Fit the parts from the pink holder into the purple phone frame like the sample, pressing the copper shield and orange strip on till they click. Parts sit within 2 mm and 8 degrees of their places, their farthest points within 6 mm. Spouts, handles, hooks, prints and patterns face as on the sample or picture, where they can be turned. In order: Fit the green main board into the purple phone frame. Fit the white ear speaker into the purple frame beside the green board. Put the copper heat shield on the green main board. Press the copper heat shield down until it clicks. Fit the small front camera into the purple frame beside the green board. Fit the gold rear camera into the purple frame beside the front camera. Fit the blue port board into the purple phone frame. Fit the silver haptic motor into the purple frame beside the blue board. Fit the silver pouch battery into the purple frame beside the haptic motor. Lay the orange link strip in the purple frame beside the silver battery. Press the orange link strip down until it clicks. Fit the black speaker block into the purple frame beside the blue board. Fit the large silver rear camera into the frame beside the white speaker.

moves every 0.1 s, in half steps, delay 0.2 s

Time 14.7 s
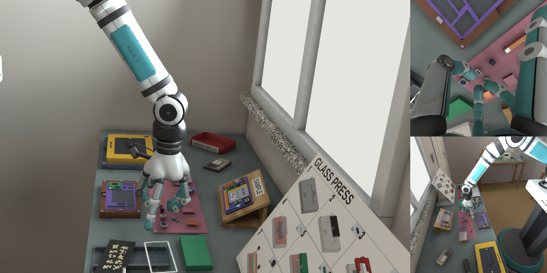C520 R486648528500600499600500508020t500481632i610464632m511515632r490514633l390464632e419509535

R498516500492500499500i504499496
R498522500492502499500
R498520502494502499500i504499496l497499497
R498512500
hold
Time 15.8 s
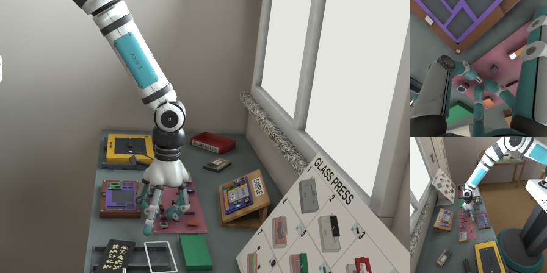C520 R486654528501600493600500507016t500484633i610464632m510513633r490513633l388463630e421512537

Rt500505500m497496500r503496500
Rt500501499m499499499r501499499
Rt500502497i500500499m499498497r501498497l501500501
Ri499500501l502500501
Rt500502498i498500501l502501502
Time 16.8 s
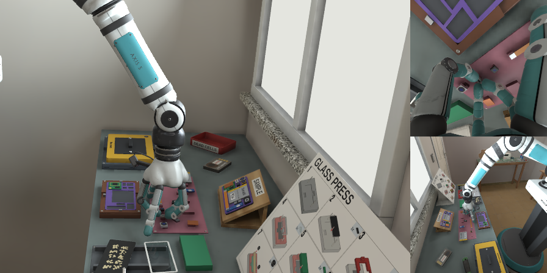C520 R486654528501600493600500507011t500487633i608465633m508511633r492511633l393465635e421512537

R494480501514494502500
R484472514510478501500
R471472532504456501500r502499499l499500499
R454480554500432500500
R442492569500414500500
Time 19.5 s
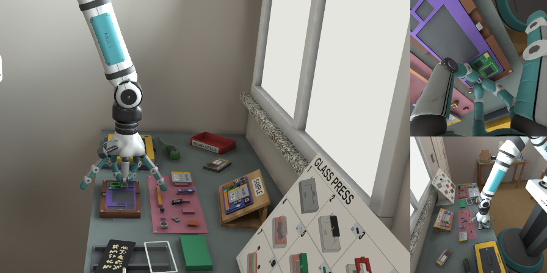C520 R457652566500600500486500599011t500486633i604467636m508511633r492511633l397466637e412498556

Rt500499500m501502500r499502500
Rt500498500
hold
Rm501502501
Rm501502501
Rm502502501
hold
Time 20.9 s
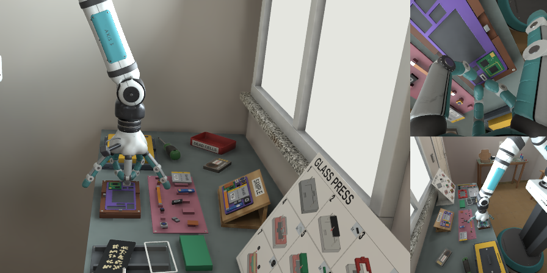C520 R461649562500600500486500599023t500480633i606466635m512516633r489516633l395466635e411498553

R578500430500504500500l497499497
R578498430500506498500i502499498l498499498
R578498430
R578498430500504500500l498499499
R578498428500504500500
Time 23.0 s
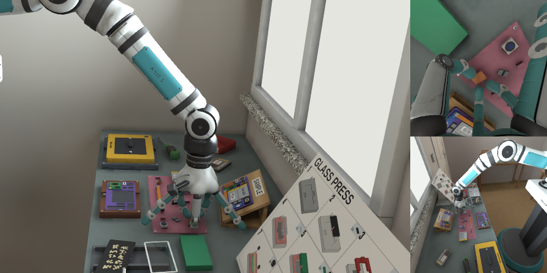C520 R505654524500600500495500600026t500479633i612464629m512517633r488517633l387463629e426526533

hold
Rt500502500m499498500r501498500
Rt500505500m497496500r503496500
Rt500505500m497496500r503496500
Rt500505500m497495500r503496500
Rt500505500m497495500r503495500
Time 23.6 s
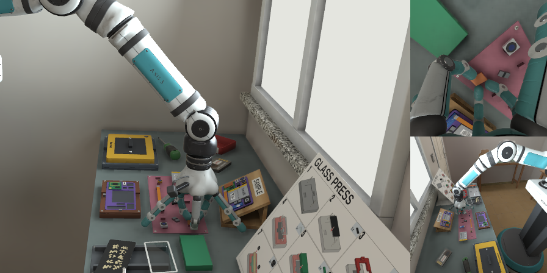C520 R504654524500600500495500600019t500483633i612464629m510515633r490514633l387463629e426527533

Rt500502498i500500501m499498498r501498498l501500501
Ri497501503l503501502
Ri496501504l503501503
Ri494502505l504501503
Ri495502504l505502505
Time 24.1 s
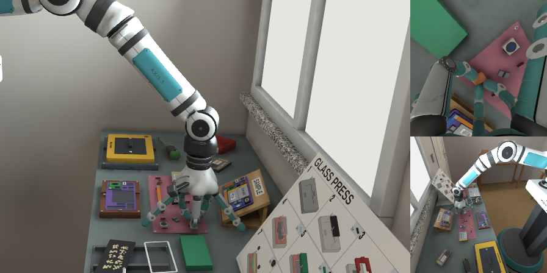C520 R505654524500600500495500600017t500483633i611464631m510514633r491514633l390464631e426527533

Rl504501503
R498496500i497501502l504501503
R498490500l501501501
R494482501r500498499l502501501
R482476512
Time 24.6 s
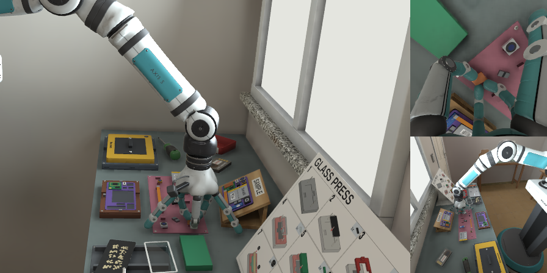C520 R504654524500600500495500600017t500483633i604466636m510514633r491514633l395466636e426526533

R466476524
R446482537500498500500
R431490549500496500500
R424496556500496500500
R419498558502496500500
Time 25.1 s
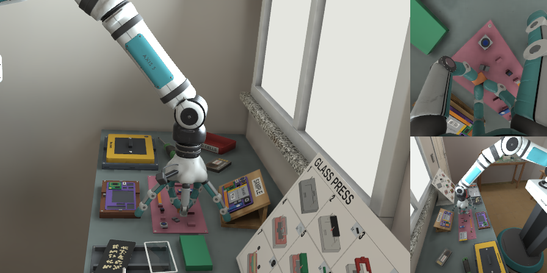C520 R494649532500600499494501600017t500483633i604466636m510514633r491513633l397466636e422514537

R419500558502496500500
R419498558500496500500
R417498557500494500500
R417498557
R420498556502496502500
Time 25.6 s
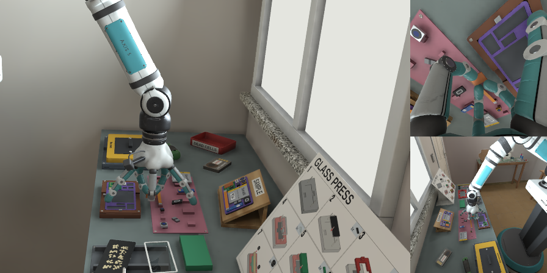C520 R473649548501600500489501599017t500483633i604466636m510514633r491513633l396466636e415502546

R422498556500496502500
R429500549500496500500
R442500541502496500500
R462502525
R480502511
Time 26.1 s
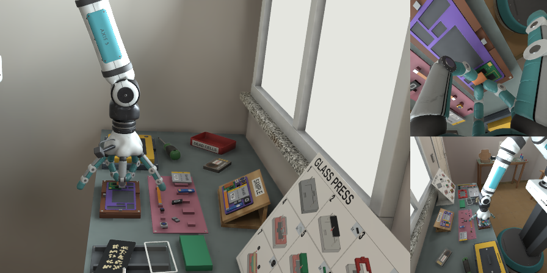C520 R454650562501600500486500599017t500483633i604466636m510514633r491513633l396466636e409495554

R490502503
hold
hold
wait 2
R500498498500498500500
R502500498m501498499
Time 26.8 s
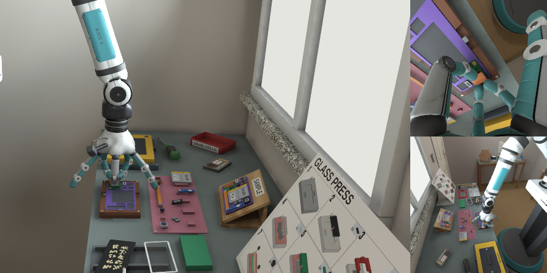C520 R451650564500600500486500599017t500483633i604466636m510514633r491513633l396466636e409495556

R502502498500498500500
R500504498
R498504498
R498502498m500499500r499499500
R498500498t500501500r500499500
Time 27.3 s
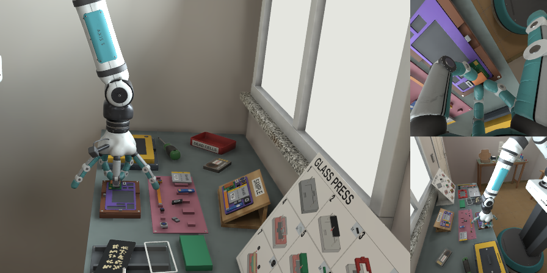C520 R452651564500600500484500599017t500483633i604466636m510514632r491513632l396466636e410496556

Rt500499500m500501500r500501500
Rr499501500
Rt500498500m501501500
Rt500498500m501501500r499501500
Rt500497500i503499498m502502500r498503500l497499498
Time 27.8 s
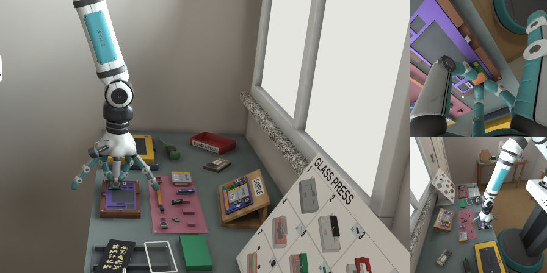C520 R452652564500600500484500599018t500482633i604466636m510514633r491514633l396466636e410496556

Ri506498496m502502500l494498496
Ri507498495r498502500l493498495
Ri505498496l495498495
Ri503499497l497499497
Rl498499498
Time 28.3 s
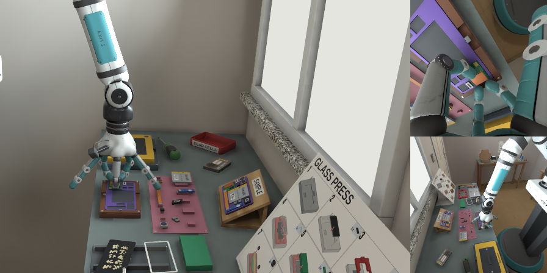C520 R452652564500600500484500599025t500479633i610464631m512516633r488517633l390464632e410496556

Rl498499498
Rl496499496
Rl497499497
hold
R498492498
R498488498t500502500m499499500r501498500
R498490498t500505500m497496500r503496500l498500498
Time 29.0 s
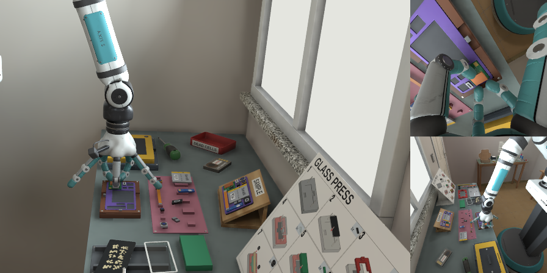C520 R452651564500600500484500599025t500479633i613464629m512517633r488517633l389464631e410496556

R499494496t500505500r503496500
R497498494t500505500m497496500r503496500
Rt500505500m497496500r503496500l498499498
Rt500505500m497496500r503496500
R499498496t500505500m497496500r503496500
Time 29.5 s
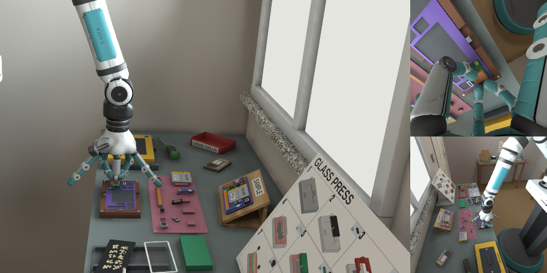C520 R451650563500600500484500599015t500485633i613464629m509513633r491513633l390465632e409495555

Rt500505500m497496500r503496500
R498500498t500505500m496495500r503495500
Rt500505500m496495500r504495500
R498502500t500501499m497498499r503497499
R498504498t500502498i498501502m497498497r504498497l501500500
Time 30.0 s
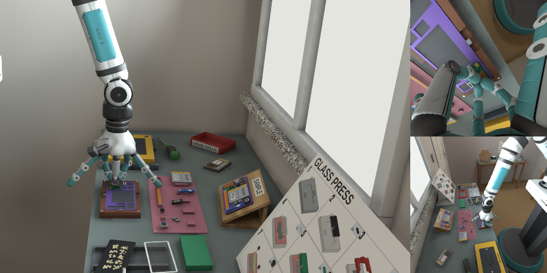C520 R451650563500600500484500599001t500493633i613464629m507507634r493507634l388464630e409495555

R498508498t500503498i495502504m496498497r504498497l502501501
R498512498i494502505l502501502
R498514498i494502505l501500500
R498518498
R498522498i497501503
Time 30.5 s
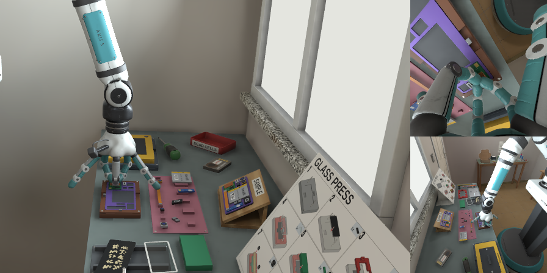C520 R452651563500600500484500599000t500494632i608465633m507505633r494505633l393465635e410496555

R496524497
R497524495i498500501l497499497
Ri500500499
hold
Ri501500500
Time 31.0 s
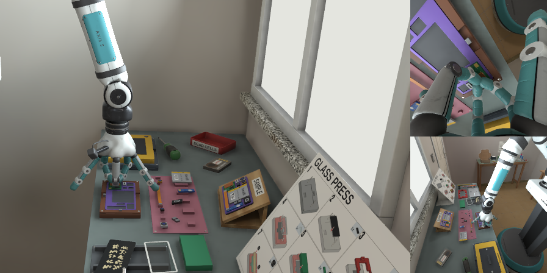C520 R452652564501600500484500599000t500494632i604466637m507505632r494505632l397466637e410496555

hold
Rt500504499i499500501m495498499r504497499
R499516496t500508495i500500499m492494495r507494495l496499497
R499508496t500514489m489490490r510489490l498499498
R497500495t500516486i501500500m487487487r512487487l500501500
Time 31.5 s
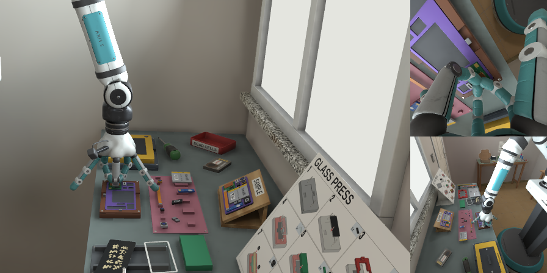C520 R452652564500600500484500599000t500494632i604466637m507505632r494505632l397466638e410496555

R497492495t500515486i500499500l503501502
R499486496i499500501l506502504
R503482494500506500500m488488486l506502504
R514484486500522500500t500509490i502500499m491493490r508492490l501500500
R530486474500540500500t500498496i506498495m498501496r502501496l492497494
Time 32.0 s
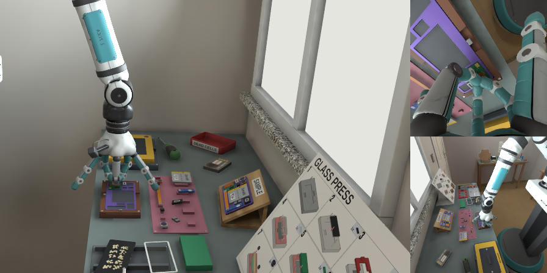C520 R452650563500600500485500599000t500496632i602467639m507504633r494505633l399467639e409494555

R548492460500560500500t500490500m502508499r497507499l488496491
R561496450500578500500t500490502i510497491m503508501r497508501l488496491
R570498445500588500500t500492503i510497491m502507502
R570500443500590500500
R573500441498592500500t500499500i505498495l498499498
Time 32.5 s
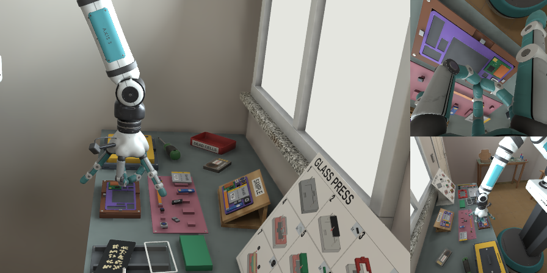C520 R464648554500600500536500593011t500487632i606465635m509510632r492511632l389464631e413498548

R570498443498590498500i504499496
R561498450500578498500
R548500458500564498500i503499498l499500499
R532502474500542500500
R516502486500522500500
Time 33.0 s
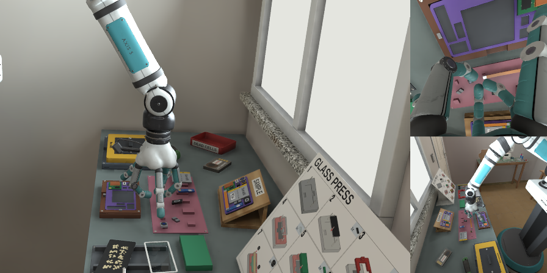C520 R482648539500600500592500540014t500485633i610464632m509512633r491513633l387463629e418506540

R505500495500510498500
R498500498
hold
hold
R498504500
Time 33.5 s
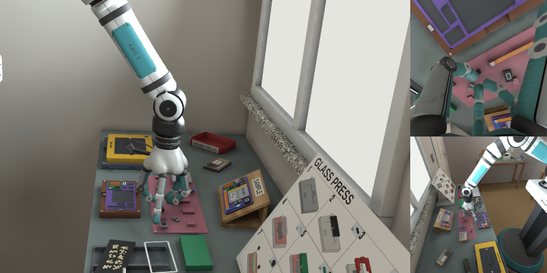C520 R485648537500600500597500525014t500485633i612464629m509512633r491513633l389464631e419508539

R498510500
R498516498
R498520498
R498518498
R498512500
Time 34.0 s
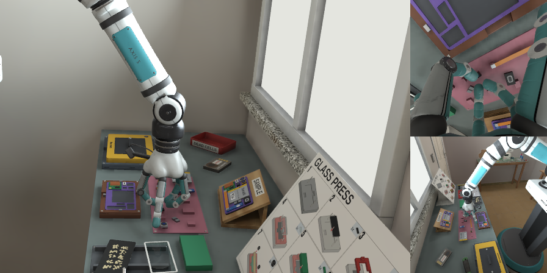C520 R485652537500600500597500525014t500485633i612464629m509512633r491513633l389464631e420510539

hold
hold
Rt500502500m499499500r501498500
Rt500505500m497496500r503496500
Rr503495500
Rt500505500m497496500r503495500
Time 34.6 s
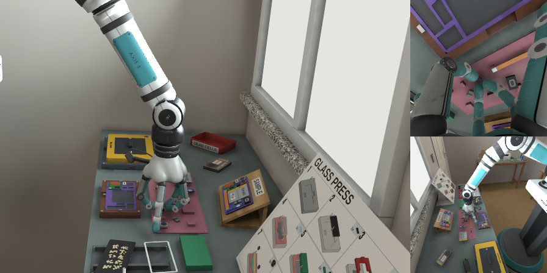C520 R485654537500600500597500525011t500487633i612464629m509511633r492511633l389464631e421512539

Rm496496500r502497500
Rt500500499m496495500r500500499
Rt500502498i499500501m498498498r502497497l499500499
Rt500503497i496501503l501500500
Ri495501504l502501501
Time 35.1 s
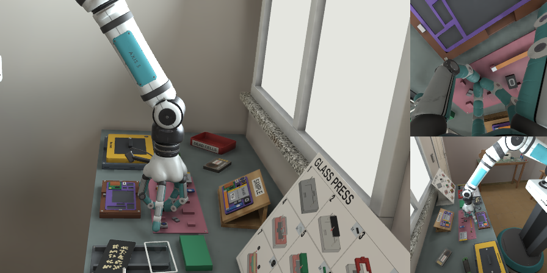C520 R485653537500600500597500525006t500488634i612464629m506507634r492508634l389464631e421511539

Ri495502504l501500501
Rt500503498
Ri497501502l498500499
hold
hold
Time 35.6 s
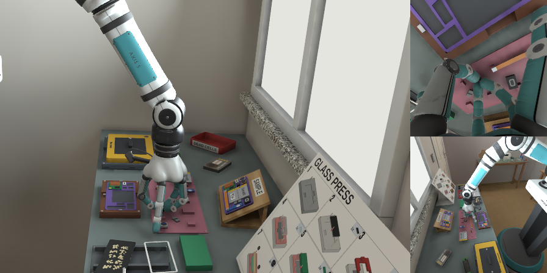C520 R485653537500600500597500525006t500489633i606466634m507508633r493509634l392465634e421511539

R498492500
R494484501i500500501m499499499l501500501
R482474512498502500500
R468470526498504500500
R450478544500506500500i498501502
R434490556502506500500
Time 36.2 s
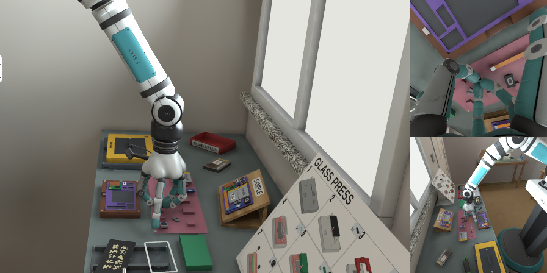C520 R483650539500600499597500524006t500489633i606465635m507508633r493509634l393465634e418506541

R425498562500508500500
R423500562500510502500
R432502555500508502500
R445506545502506500500
R464508529
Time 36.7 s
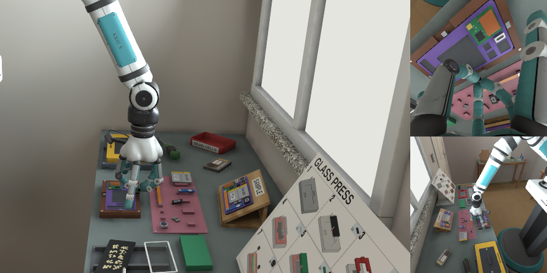C520 R465648554500600499599500517006t500489633i604466637m507508633r493509634l393465635e412498550

R480508513500502500500
hold
R496502499i501500499r502496497l499500499
hold
hold
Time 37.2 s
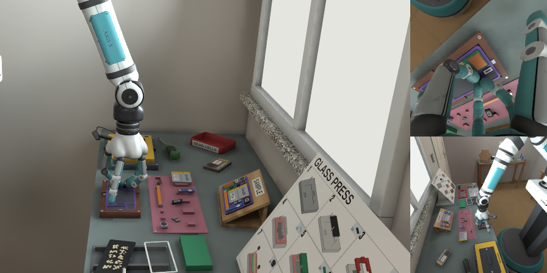C520 R459650560500600499599500514006t500489633i604466637m507508633r493509634l393465635e411497553

R500498498502498500500i499500500m498499498
R500500498
R498504498500498500500
R498506500
R498504500
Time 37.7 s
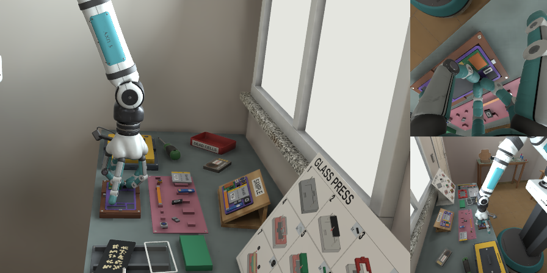C520 R459651560500600500599500515006t500489633i603467637m507508633r492508633l395466636e412498553

R498502498t500502499r502498499l498499498
Rt500501500m500499500r501500500l499500499
Rt500499500m501500500r500501500l499500500
Rm501501500
Rt500498500r499501500
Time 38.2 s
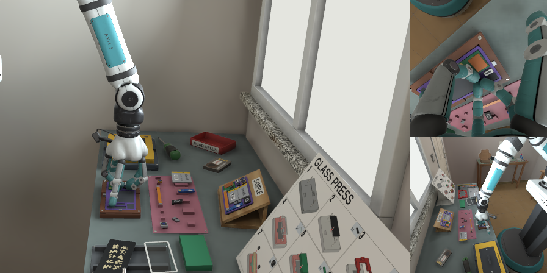C520 R459652560500600499599500516006t500489633i603467637m507508633r492508634l396467637e412499553

Rt500498500m501502500r499502500
Rt500496500m501503500r498503500l502500501
Rl502501502
Rl502501502
Rt500498501l501500501
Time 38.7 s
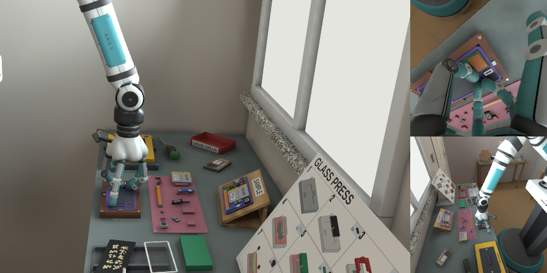C520 R459652560500600500599500516011t500486633i603467636m508511633r491510633l396466636e412499553

hold
Rt500500501l500500499
hold
Rl499499499
R498494500l498499498
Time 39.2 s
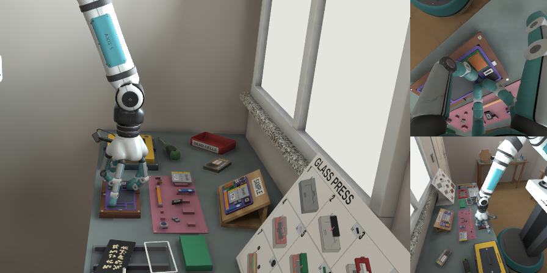C520 R459652560500600499599501516014t500484633i603467636m509512633r490511633l397467638e412499553

R500486500502504498500t500498500m502501500r499501500l497499498
R505480505502518498500i505498497m502502500r499503500l493498495
R513478510500534500500t500499499i506498495r499502499l495498496
R524484519500554500500i507498495r500502499l495498496
R531492524500572500500i504499496l494498495
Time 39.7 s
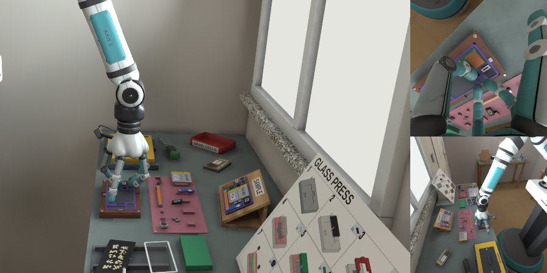C520 R460648561500600500600500503018t500483633i608465633m510513633r489513633l393466635e411497553

R535498527500584500500m499501500
R536498529500588500500
R536498529500590500500i502499498l498499498
R536498529500590498500
R536498529500590498500
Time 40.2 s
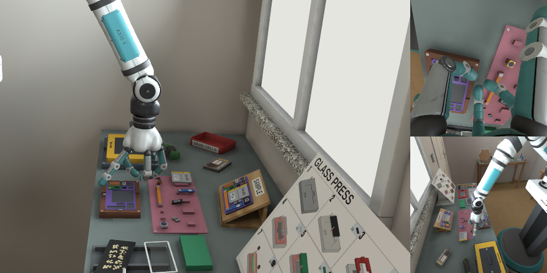C520 R470648569499600499575500433018t500483633i609465633m510514633r490514632l388464630e413501557

R536498529500588498500i504499496
R531500524502576498500
R524500519502562500500
R515500512500540500500i502499498
R507502505500522498500
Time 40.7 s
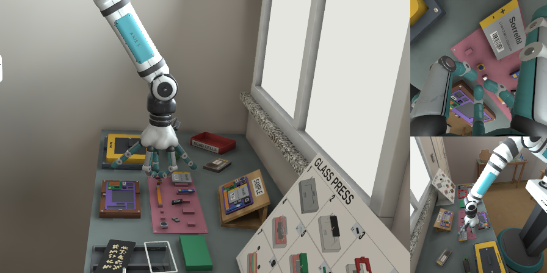C520 R479648576499600500510500401018t500483633i609465633m510514633r490514632l387463629e416507561

hold
Ri504499496
hold
hold
R498502500i502499498
R498508500
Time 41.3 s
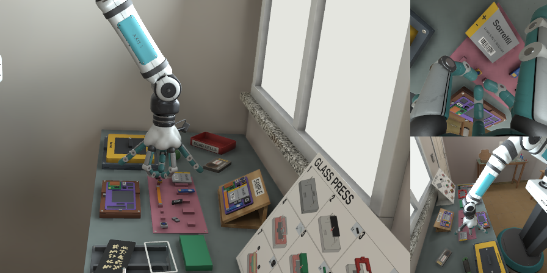C520 R480649577500600500501500400018t500483633i608465633m510514633r490514632l387463629e416507561

R498516500
R496520497
R496516497i504499496
R498510498500500500500
R498504500
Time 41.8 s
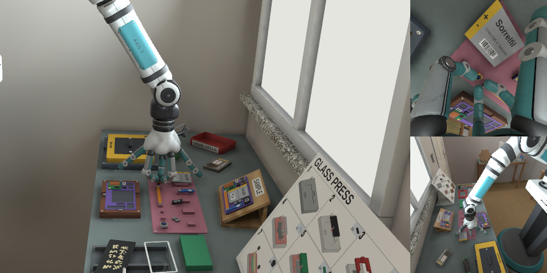C520 R480653577500600500501500400018t500483633i608465634m510514633r490514632l387463629e418510561

R498500500i506498494
hold
Rt500502500i505498496m499498499r501499500
Rt500505500m497495499r503496500
Rt500505500
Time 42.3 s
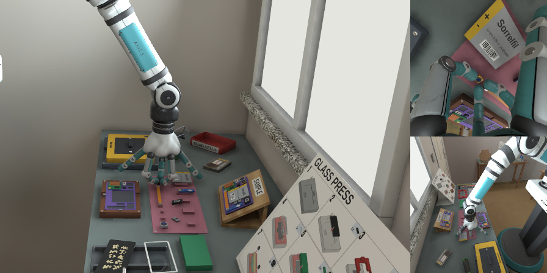C520 R480654578500600500501500400018t500483633i610464632m510514633r490514632l387463629e418511562

Rt500505500m497496500r503496500
Rm499498500r503496500
Rt500501499m499499499r501499499
Rt500502498i496501504m499498498r501499498l502501502
Ri494502505l504501503
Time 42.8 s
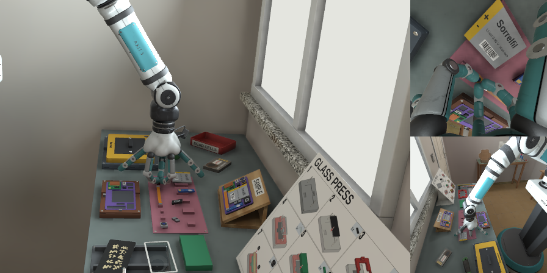C520 R480653578500600500501500400010t500488634i613463629m508511634r492511634l387463629e418511562

R498500498l504501504
Rl504501503
Ri497501503l505502504
R498498498
R496492497
R495486495500498500500i501500499l502501502
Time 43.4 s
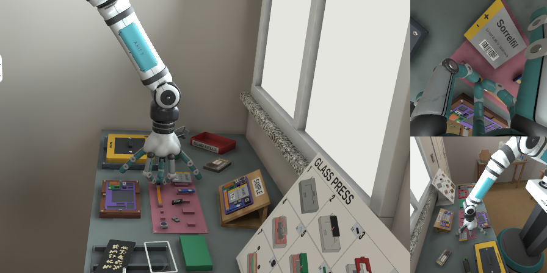C520 R480653577500600500501500400010t500488633i606465635m508511633r492511633l394465635e418511562

R484478484500496500500
R468478469500494500500
R452484451500490500500
R438494439500488500500t500501499l500500499
R440498439500488500500
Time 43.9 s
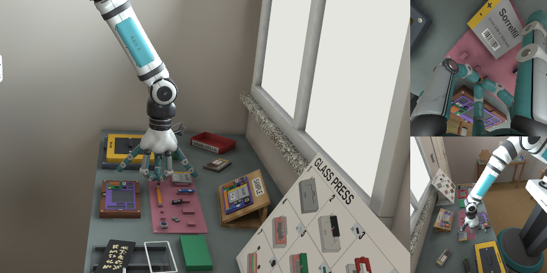C520 R475650573500600500504500400010t500488633i604466637m508511633r492511633l396466637e415504558

R448500451500488502500
R464502467500492502500
R480502481
R491500491
hold
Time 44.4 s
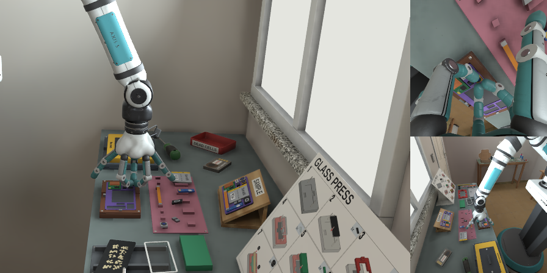C520 R463650561500600500514500401010t500488633i604466637m508511633r492511633l396466636e412499553

hold
R498500500500498500500
R498502500
R498504500
R498506498m498498498l500500501
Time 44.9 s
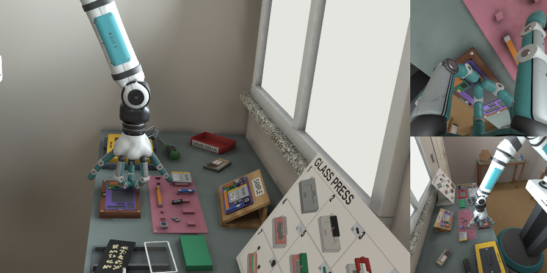C520 R462650560499600500515500401010t500488633i604466637m508511633r492511633l396466636e413499553

R498506498
R498502498500498498500i503499498m499499498
Rt500501500i501500499m500499500r501500500l501500500
Rt500499500i499500500m501500500r500501500
Ri499500501m501501500r499501500l499500499
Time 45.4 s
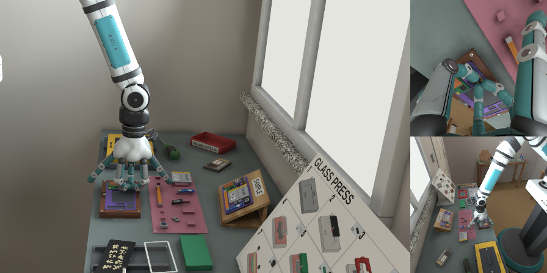C520 R462652560500600500515500401010t500487633i605466636m508511633r492511633l396466637e413500553

Rt500498500l499500499
Rt500498500i503499498m501502500r499501500l497499498
Ri505498496l495498496
Ri507498494l493498495
Rl494498495
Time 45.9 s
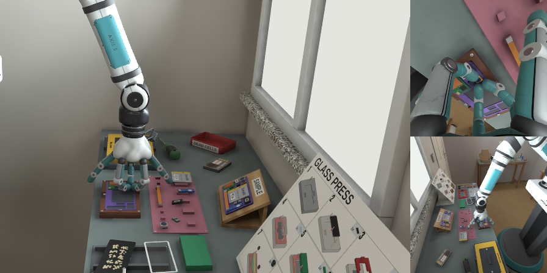C520 R462652560500600500515500401014t500485633i606465635m509512633r491512633l394466635e413500553

Ri504499496
hold
Ri502499498l497499497
R500492500
R506484501t500498500m501501500r499501500
